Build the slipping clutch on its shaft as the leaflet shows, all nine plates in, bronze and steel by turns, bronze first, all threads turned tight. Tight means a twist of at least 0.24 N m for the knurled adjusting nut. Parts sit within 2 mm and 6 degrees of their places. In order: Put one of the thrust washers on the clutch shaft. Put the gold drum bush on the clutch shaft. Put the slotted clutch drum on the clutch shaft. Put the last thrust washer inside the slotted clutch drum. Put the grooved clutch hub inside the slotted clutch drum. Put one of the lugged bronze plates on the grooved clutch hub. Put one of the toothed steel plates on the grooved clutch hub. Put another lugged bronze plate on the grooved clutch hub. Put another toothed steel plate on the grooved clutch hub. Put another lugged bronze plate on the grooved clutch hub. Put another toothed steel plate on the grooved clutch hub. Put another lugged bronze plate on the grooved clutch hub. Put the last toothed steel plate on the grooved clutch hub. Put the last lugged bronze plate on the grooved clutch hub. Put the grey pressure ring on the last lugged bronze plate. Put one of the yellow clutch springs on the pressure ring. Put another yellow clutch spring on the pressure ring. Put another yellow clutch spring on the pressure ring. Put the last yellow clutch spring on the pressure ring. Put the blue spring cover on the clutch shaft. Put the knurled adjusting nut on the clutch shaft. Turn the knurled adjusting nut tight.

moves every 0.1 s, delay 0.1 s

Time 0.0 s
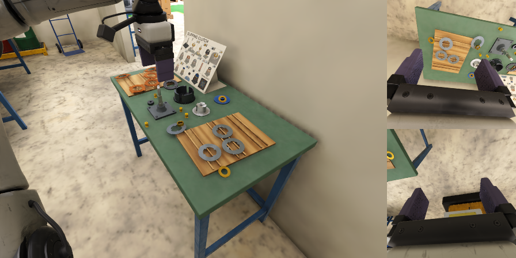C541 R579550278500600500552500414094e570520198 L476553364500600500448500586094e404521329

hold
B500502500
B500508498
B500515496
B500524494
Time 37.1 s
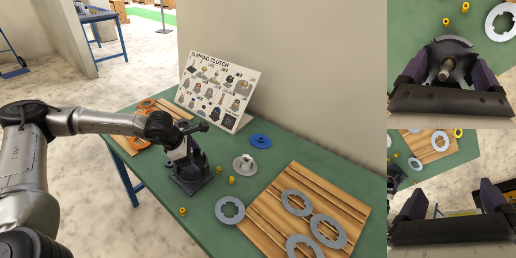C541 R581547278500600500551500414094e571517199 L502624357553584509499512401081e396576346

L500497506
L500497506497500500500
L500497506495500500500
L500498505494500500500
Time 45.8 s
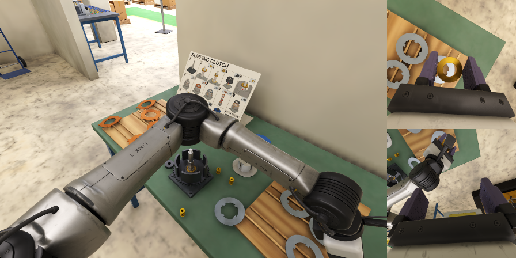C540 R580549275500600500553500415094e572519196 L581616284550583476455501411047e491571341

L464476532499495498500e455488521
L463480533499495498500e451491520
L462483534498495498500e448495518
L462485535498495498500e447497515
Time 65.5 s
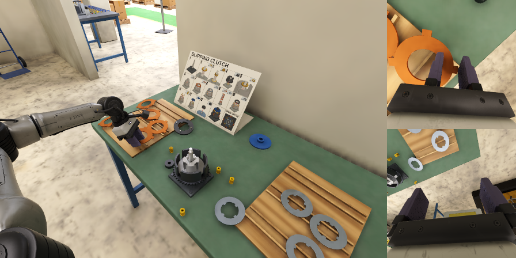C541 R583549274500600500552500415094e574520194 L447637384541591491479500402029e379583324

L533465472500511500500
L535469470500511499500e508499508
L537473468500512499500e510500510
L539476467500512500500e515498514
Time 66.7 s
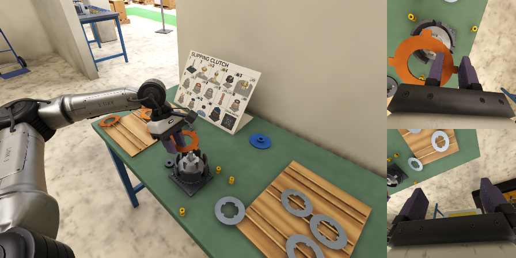C541 R583548274500600500552500415094e574519194 L493609345531591472433500425029e400576341

L505520495500505499500
L501527499
L500529500
L499525501
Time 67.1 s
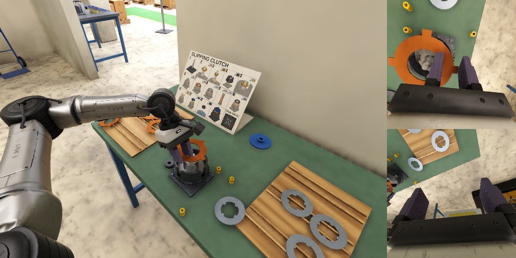C541 R583548274500600500552500415094e574519194 L495617343530591470429500430029e401577342

L499515500
hold
L500500501
hold
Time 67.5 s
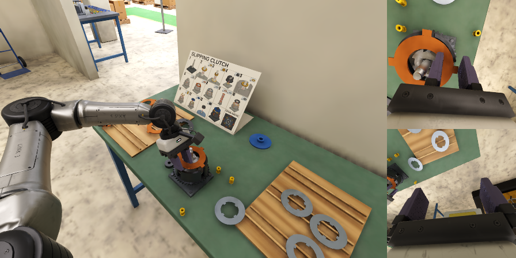C541 R583548274500600500552500415094e574519194 L495624343530591470429500429029e401577341

L500500500
L500502500498500502500
L501505500496500504500
L501506500
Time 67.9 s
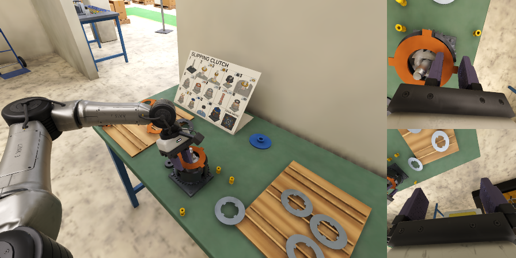C541 R583548274500600500552500415094e574519194 L495624343528590468429497429029e402577342

L501505500
hold
L500501501500500501510
L501500501500500501508
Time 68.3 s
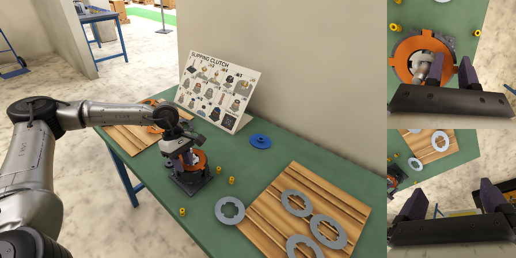C541 R583548274500600500552500415094e574519194 L495626343527590467429495430029e403577343

L501500501500500500500
hold
L499500500
L499497500
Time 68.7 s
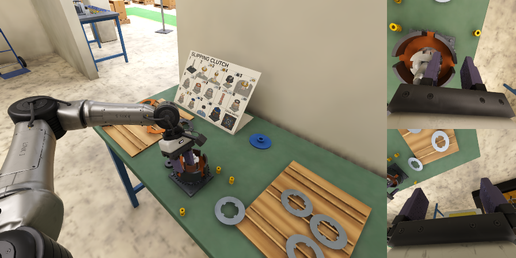C541 R583548274500600500552500415094e574519194 L495626343526591467429495430037e403577343

L499494499
L499490499
L500485499
L500477500
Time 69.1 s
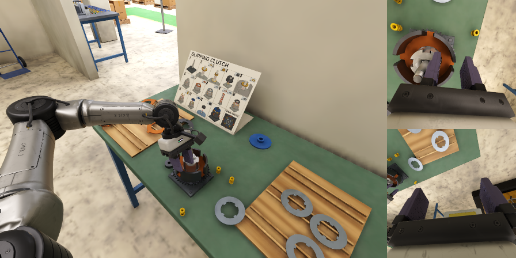C541 R583548274500600500552500415094e574519194 L495624343526591467429495429037e403577342

L500473500500500500497
L502477498500501500500
L505486495501502499500
L511499489502504499500
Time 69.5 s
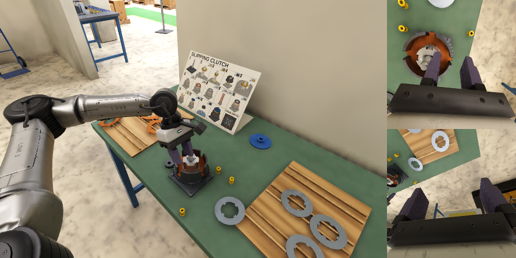C541 R583548274500600500552500415094e574519194 L495614343526591467429495430037e403576342

L517510483502504498500
L524519476502505498500
L529524471502505498500
Re500500499 L531526469503505497500e530498512
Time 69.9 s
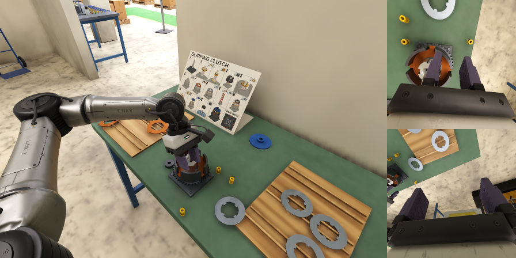C541 R583548274500600500552500415094e574519194 L502617336526591468425498434034e408576345

L531527469503505497500e534497512
L531527469503505497500
L530530470502505497500
L528530472502505497500
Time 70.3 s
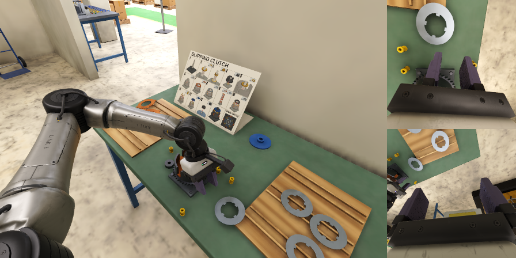C541 R583548274500600500552500415094e574519194 L515629323527591470420504440034e422576350

L524530476502505497500
L517527483502505497500
L510523489502505497500
L504513495
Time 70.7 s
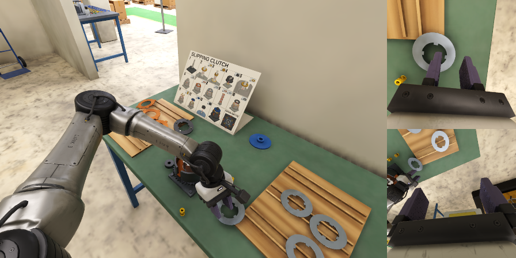C541 R583548274500600500552500415094e574519194 L525641313528591470416508446034e437579353

L501505499
hold
hold
L500506501
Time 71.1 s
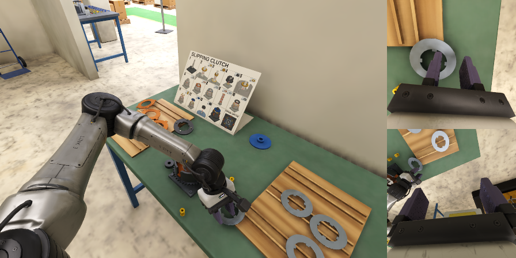C541 R583549274500600500552500415094e574519194 L526644312529591470415510448034e439581353

L500513502501500501500
L500515502
L500513501500500500500e504502500
L500511501e503501500
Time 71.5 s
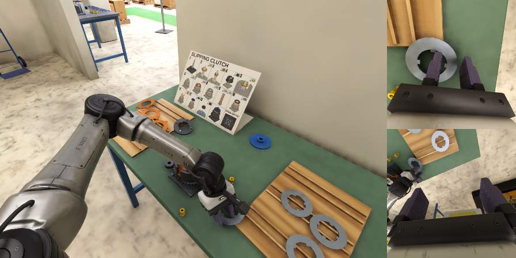C541 R583548274500600500552500415094e574519194 L526649313528591471415510448034e440582353

L500508500
L500504500
hold
hold
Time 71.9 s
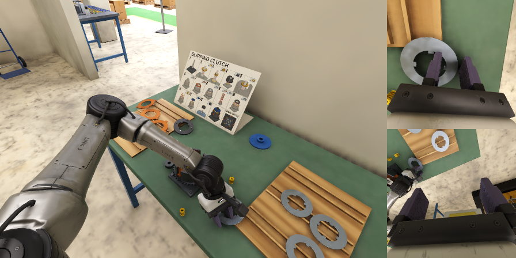C541 R583549274500600500552500415094e574519194 L526652313529591471415510448034e441583353

L500500500500500500479
hold
L500500500
hold
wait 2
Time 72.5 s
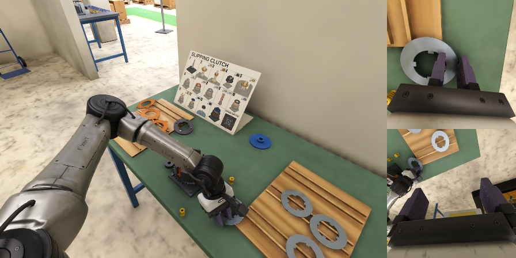C541 R583549274500600500552500415094e574519194 L526652313529591471415510448023e441583353

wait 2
L500495500
L500486500500499500500
L499473501501498501500
L498462503501497502500
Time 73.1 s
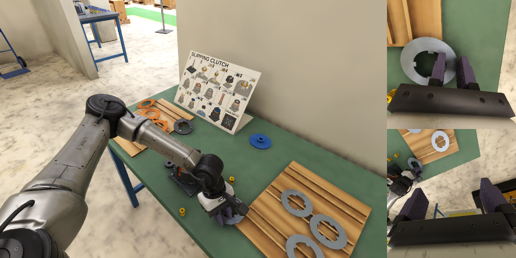C541 R583548274500600500552500415094e574519194 L526650313529591471415510448023e440582353

L496454506502496503500
L492449509502495503500
L487449514501495504500
L483452519501495504500e477484496
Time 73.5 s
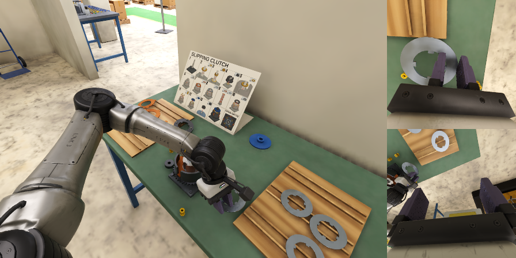C541 R583548274500600500552500415094e574519194 L523629315527593475419508442023e433575353

L478456525501496503500
L473461530501495503500
L469469534501495504500
L466478538501495504500
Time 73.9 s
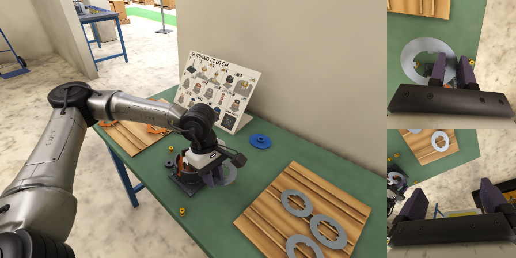C541 R583548274500600500552500415094e574519194 L515613324524594477422505438023e424572351

L465488539501495504500
L467498537501495504500
L473507529501496503500
L483515519501496503500
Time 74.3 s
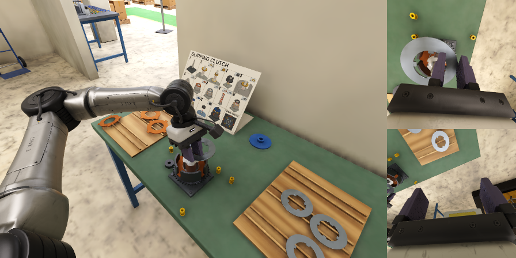C541 R583548274500600500552500415094e574519194 L500607341520596480427501432023e409574345

L491522510501497502500
L497527504
L499530501
L500528500
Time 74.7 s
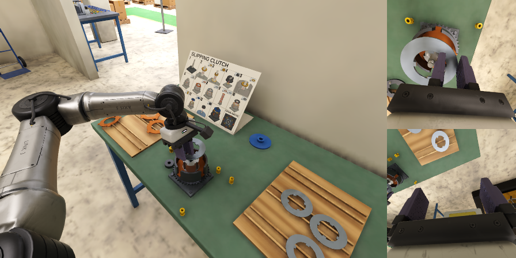C541 R583548274500600500552500415094e574519194 L496615345519596481429500429023e407576344

L500521500
L500510500
hold
hold
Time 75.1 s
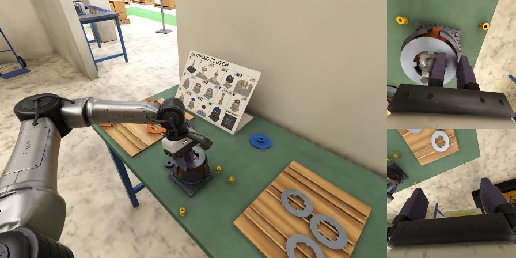C541 R583548274500600500552500415094e574519194 L496624345519596482429500430023e407577344

L501503501499500502500
L501507502498499503500
L501508501
L500507500499500500500
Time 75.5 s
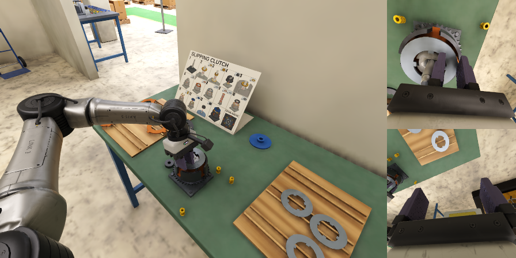C541 R583548274500600500552500415094e574519194 L497627345516597480430497429023e408577345

L501504500
L501501500500500500500
L500501500
L499501500
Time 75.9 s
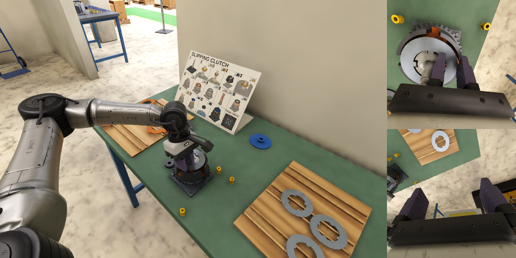C541 R583548274500600500552500415094e574519194 L497627345516597480430497429023e408577345

hold
L500501499
hold
L499502499500500500510
L499502499500500500506
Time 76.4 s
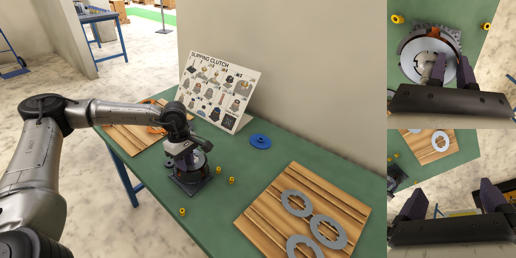C541 R583548274500600500552500415094e574519194 L497627345516597480430497429023e408577345

hold
hold
hold
hold
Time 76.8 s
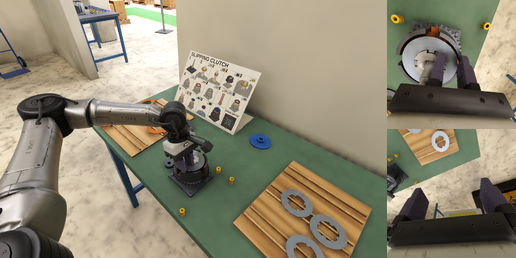C541 R583548274500600500552500415094e574519194 L496627345516597480429497429027e408577345

L501501500
L500499499
L499496498
L499490499
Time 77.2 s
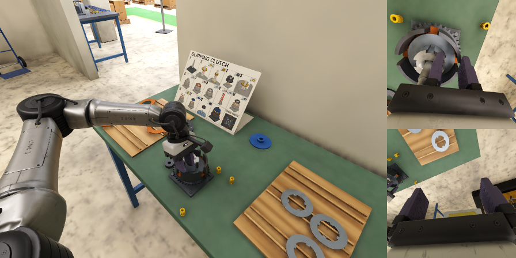C541 R583548274500600500552500415094e574519194 L496627344516597480430497429029e408577345

L499484500
L500476500
L500471500
L500471501500496500500
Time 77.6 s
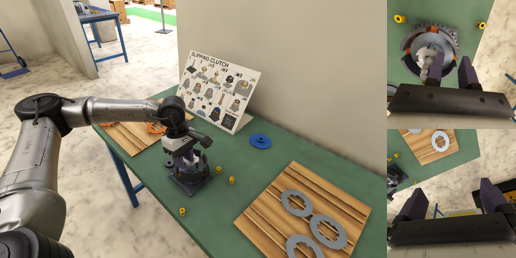C541 R583548274500600500552500415094e574519194 L496619344516597480430497429029e407576345

L499475504500492500512
L496480512500487500500
L493485521500483500500
L489489530500481500500
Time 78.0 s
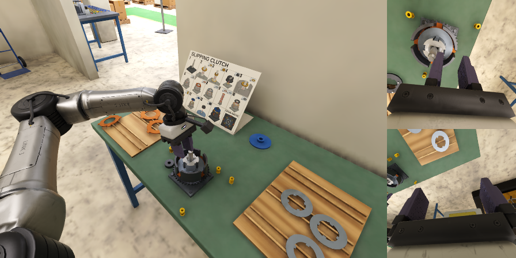C541 R583548274500600500552500415094e574519194 L495609348519597482440497420029e405575344

L487492537500481500500
L485495543500481500500
L484498545501481500500
L484501545501481500500
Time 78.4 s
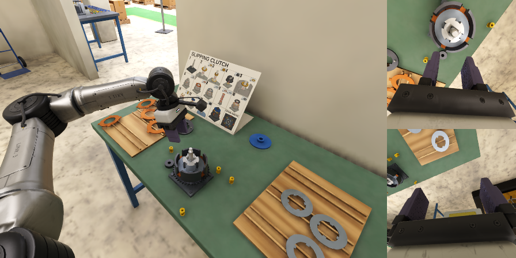C541 R583548274500600500552500415094e574519194 L490607361523596487461497408041e403576342

L484504544501481500500
L484506545501481500500
L484509545501481500500
L484512544501481500500
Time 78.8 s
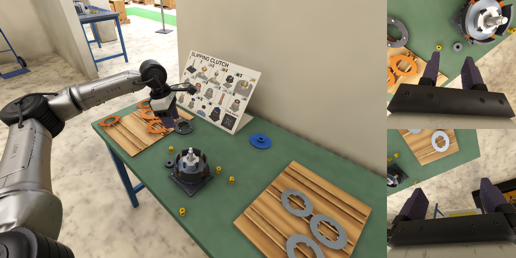C541 R583548274500600500552500415094e574519194 L483608380525597494488498401041e402576342

L484514543501481500500
L485518541501481500500
L486521540501481500500
L487525538501481500500
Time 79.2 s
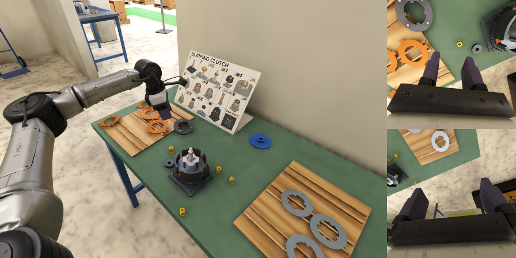C541 R583548274500600500552500415094e574519194 L475614400526597503519498402041e404576343

L488529536501481501500
L489534531501480501500
L491537525501480500500
Re500499500 L493537518501481500500e509500504
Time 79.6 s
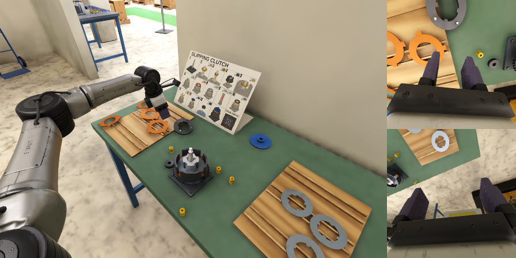C541 R583548274500600500552500415094e574519194 L470627414523597511545499411041e409577345

L496534511501481501500
L498527507501480500500
L499523503501482500500
L499512501501489500500
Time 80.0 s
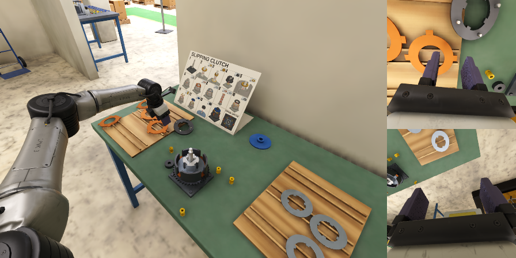C541 R583549274500600500552500415094e574519194 L469639418520597516565499424041e411578346

hold
hold
L500506498500499500500
L500514496
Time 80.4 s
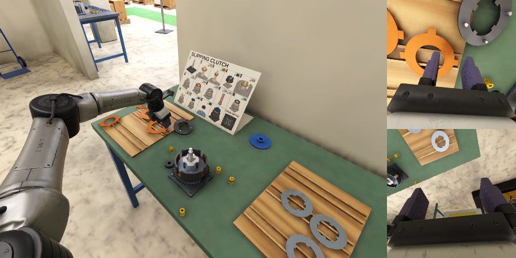C541 R583548274500600500552500415094e574519194 L468642418518597519573500431041e412578347

L500519497
L501518499
L501511500
L500504500
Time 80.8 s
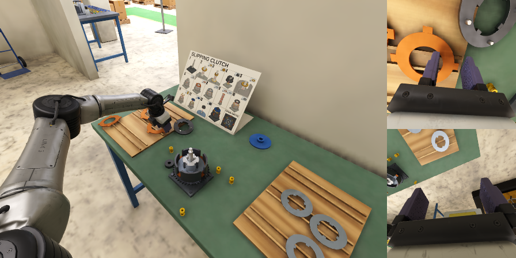C541 R583548274500600500552500415094e574519194 L468648417518597519573500432041e413579347

hold
L500500500500500500478
L500500500
hold
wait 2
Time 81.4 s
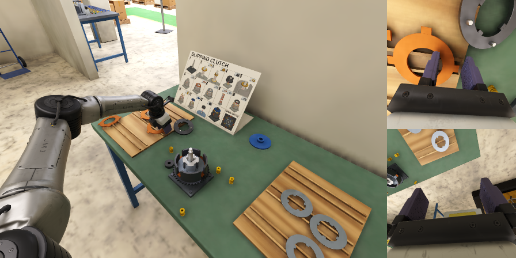C541 R583549274500600500552500415094e574519194 L468649417518597519573500432037e413579347

hold
hold
hold
L500498500
L500490500
